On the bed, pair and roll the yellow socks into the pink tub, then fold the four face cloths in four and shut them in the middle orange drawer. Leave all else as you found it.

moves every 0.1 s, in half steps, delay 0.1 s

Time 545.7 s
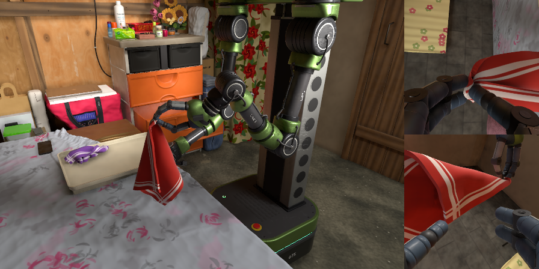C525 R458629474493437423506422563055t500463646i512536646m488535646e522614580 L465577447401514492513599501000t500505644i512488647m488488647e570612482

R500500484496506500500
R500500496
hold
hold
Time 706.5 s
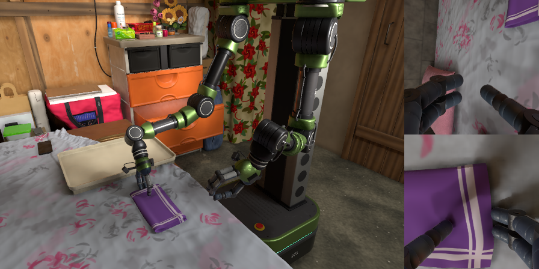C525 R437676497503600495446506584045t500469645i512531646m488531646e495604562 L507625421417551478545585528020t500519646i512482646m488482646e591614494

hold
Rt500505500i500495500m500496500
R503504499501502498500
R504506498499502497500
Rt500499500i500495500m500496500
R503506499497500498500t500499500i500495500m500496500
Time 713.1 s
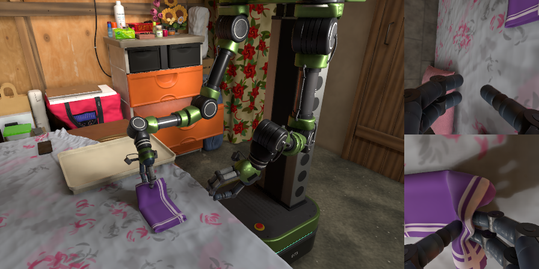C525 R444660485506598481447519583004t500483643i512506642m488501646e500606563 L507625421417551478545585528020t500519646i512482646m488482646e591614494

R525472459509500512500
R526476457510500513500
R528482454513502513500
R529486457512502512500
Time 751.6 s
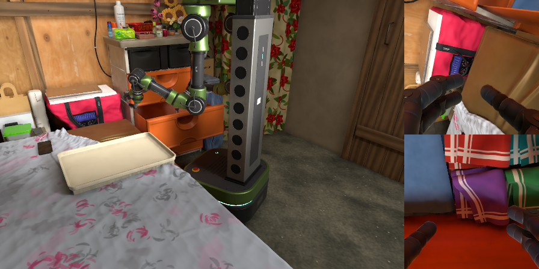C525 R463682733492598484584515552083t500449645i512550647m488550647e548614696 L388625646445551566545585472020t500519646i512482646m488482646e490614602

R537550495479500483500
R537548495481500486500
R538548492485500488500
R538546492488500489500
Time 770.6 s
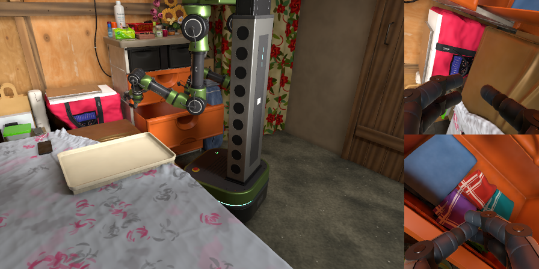C525 R467645712468583545519458589000t500498643i512501645m488502645e570612692 L388625646445551566545585472020t500519646i512482646m488482646e490614601

R523504451522464486500m500502501
R523510454522464486500i500501500
R524516456521464484500t500498500m500501500
R522520457521464484500
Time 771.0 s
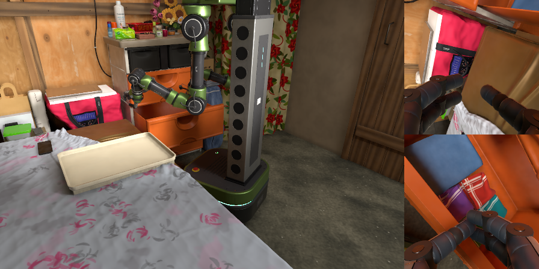C525 R470646705465580549497447585000t500496643i512503646m488504646e573611696 L388625646445551566545585472020t500519646i512482646m488482646e490614602

R522522457521464484500i500501500
R521524460521464484500
R523528459522464483500
R525530458521464481500
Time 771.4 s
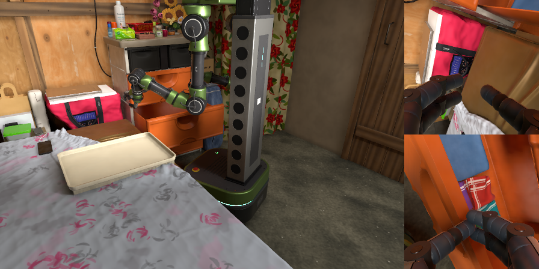C525 R474650698462577551476438575000t500496643i512503646m488504646e574611700 L388625646445551566545585472020t500519646i512482646m488482646e490614601

R521534460521466481500
R519540466520468482500
R510552479516476487500
R505564492
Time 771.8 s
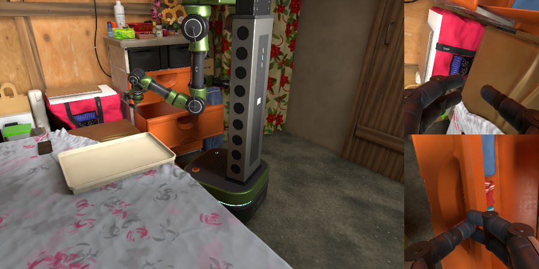C525 R477656693460574553457433561000t500496643i512503646m488504646e572611703 L388625646445551566545585472020t500519646i512482646m488482646e490614601

R499562503
R497552507
R499532506
R499516503
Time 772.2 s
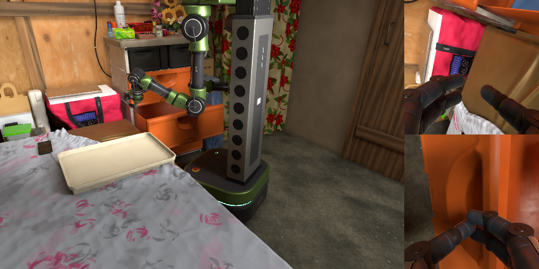C525 R476665693460574554455433559000t500496643i512503646m488504646e572611703 L388625646445551566545585472020t500519646i512482646m488482646e490614601

hold
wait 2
R498498504500504500500
R497496509500506500500m500500501
R493496514500506500500m500499500
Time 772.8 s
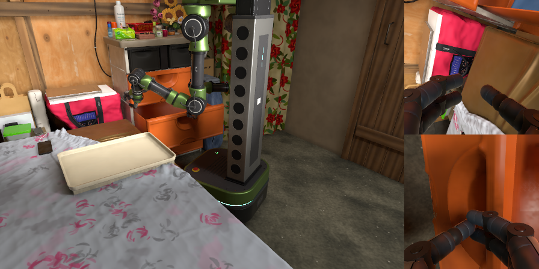C525 R476666694460574554456433560000t500496643i512503646m488504646e572611703 L388625646445551566545585472020t500519646i512482646m488482646e490614601

R491498515
R491498515
R491500515
R491500515501500502500
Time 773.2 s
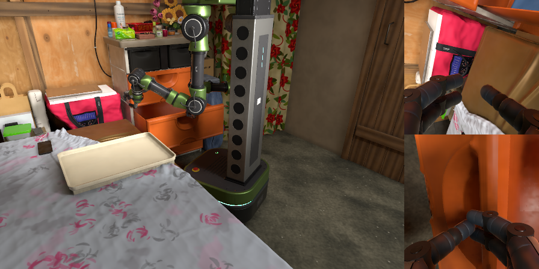C525 R474665696461574554457433560000t500495643i512503646m488503646e571612701 L388625646445551566545585472020t500519646i512482646m488482646e490614601

R491500515
R491498515502500503500
R490498518t500499500
R488500522504500502500m500502501
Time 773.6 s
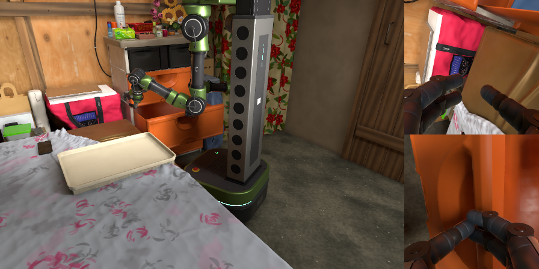C525 R473665698460574555457432560000t500494643i512503646m488501645e571612700 L388625646445551566545585472020t500519646i512482646m488482646e490614601

R486500526
R484500530504500502500
R480500535505500504500
R477500539505500504500
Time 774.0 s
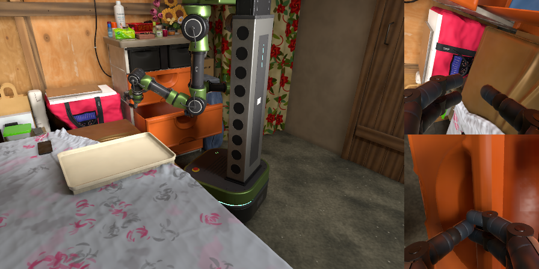C525 R470665702460572556458431559000t500494643i512503645m488501645e570612699 L388625646445551566545585472020t500519646i512482646m488482646e490614601

R477500541505500504500
R477500541505500504500t500499501m500503501
R477500541505500504500
R477500541507502503500
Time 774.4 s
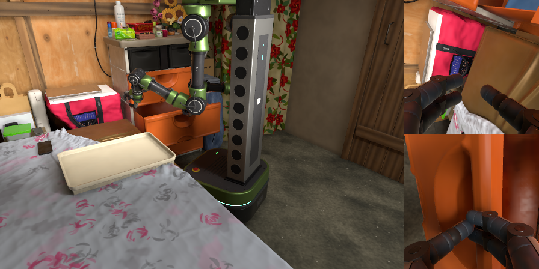C525 R467666708458570558459429557000t500494643i512503645m488501645e568612697 L388625646445551566545585472020t500519646i512482646m488482646e490614601

R475500542507502503500t500499500
R475498542505500504500
R475498542506500506500i500501501
R475498542
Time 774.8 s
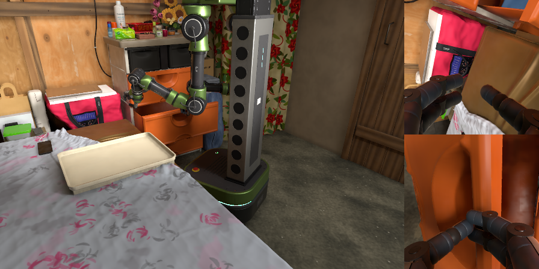C525 R463666715457568560461426555000t500493643i512502645m488501645e565613696 L388625646445551566545585472020t500519646i512482646m488482646e490614601

R475500542506500506500i500501500
R475500542505500504500
R475498542505500504500i500501500
R475498542507500503500
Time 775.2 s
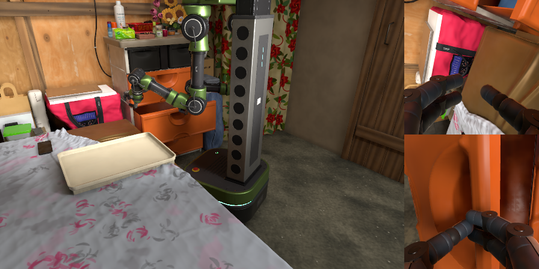C525 R459666721456565562463424553000t500493643i512502645m488501645e563613694 L388625646445551566545585472020t500519646i512482646m488482646e490614601

R475498542507500503500i500500501
R475498542506500506500
R475498542506500506500
R477500541
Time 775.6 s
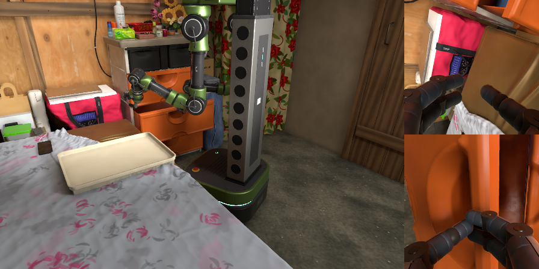C525 R455666727454562564464422551000t500493643i512502646m488501645e559614694 L388625646445551566545585472020t500519646i512482646m488482646e490614601

R475498542505500504500
R475498542505500504500
R475498542505500504500
R475498542508500505500
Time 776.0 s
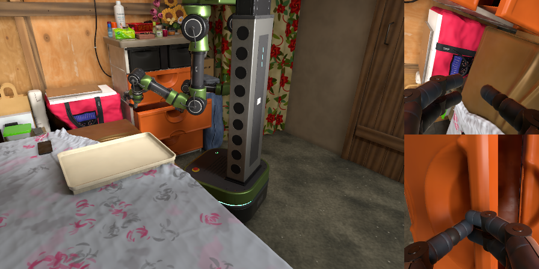C525 R451666734453560565466420549000t500493643i512501646m488501644e556614694 L388625646445551566545585472020t500519646i512482646m488482646e490614601

R475498542
R475498542508500505500
R475498542i500501500
R475498542505500504500
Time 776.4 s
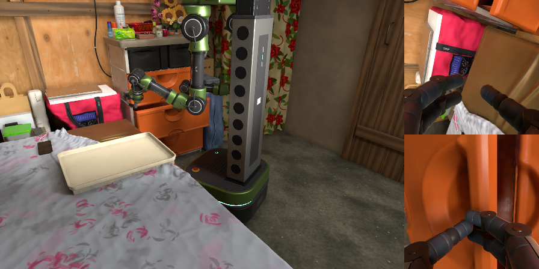C525 R447666740452557567467418546000t500493643i512501646m488501644e552614694 L388625646445551566545585472020t500519646i512482646m488482646e490614601

R474498541505500504500
R477498539505500504500
R478498536
R481498534
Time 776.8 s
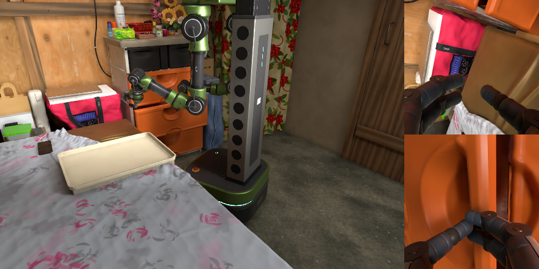C525 R443666746451554568468416544000t500493643i512501645m488501644e548614695 L388625646445551566545585472020t500519646i512482646m488482646e490614602

R484498530
R486498526
R488498522
hold
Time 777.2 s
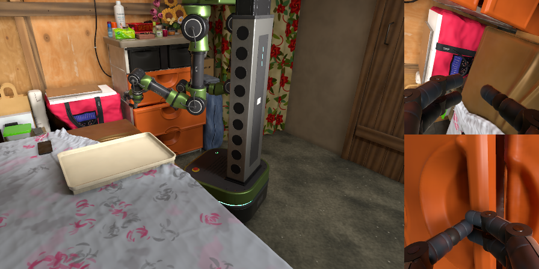C525 R440666750451554569469416544000t500493643i512501645m488501644e544614696 L388625646445551566545585472020t500519646i512482646m488482646e490614601

hold
hold
hold
R498498504
R495496508
